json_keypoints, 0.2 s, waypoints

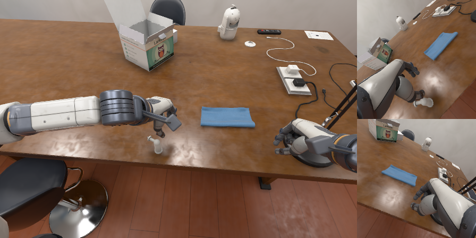R 349 -246 119, 9 22 -97, 100 -5 8, 1, tips 15 35 124, 16 58 125, 6 44 74, -10 40 66, -22 39 60. L 403 68 101, 2 -11 -99, -95 30 -5, 46, tips 15 -16 124, 23 -78 125, 6 -78 125, -10 -40 66, -21 -39 59. Camera 114 6 514, 61 5 -79, 8 -100 0
{"right": {"points": [338.9, -272.8, 235.4, 338.9, -245.6, 118.1, 360.0, -246.8, 119.7], "thumb": [15.4, 34.9, 124.4], "index": [15.9, 58.4, 125.1], "middle": [6.3, 43.7, 74.2], "ring": [-10.0, 39.9, 66.3], "little": [-21.6, 38.8, 59.7]}, "left": {"points": [400.3, 80.7, 220.5, 371.1, 77.7, 99.5, 434.4, 57.8, 103.0], "thumb": [14.8, -16.5, 124.3], "index": [23.3, -77.8, 125.4], "middle": [6.3, -77.9, 124.9], "ring": [-9.8, -40.0, 66.4], "little": [-21.0, -39.4, 59.4]}}

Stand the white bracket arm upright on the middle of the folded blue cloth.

{"right": {"points": [337.4, -273.1, 235.4, 336.9, -245.9, 118.1, 358.0, -247.0, 119.7], "thumb": [15.4, 34.7, 124.4], "index": [15.8, 58.6, 125.2], "middle": [6.3, 43.7, 73.5], "ring": [-10.1, 40.0, 66.3], "little": [-20.9, 39.5, 59.2]}, "left": {"points": [374.2, 96.1, 219.2, 343.6, 109.2, 99.2, 405.0, 81.6, 99.3], "thumb": [15.3, -15.6, 124.3], "index": [23.3, -78.0, 125.6], "middle": [6.3, -77.3, 124.7], "ring": [-9.8, -40.2, 66.3], "little": [-21.4, -39.1, 58.9]}}
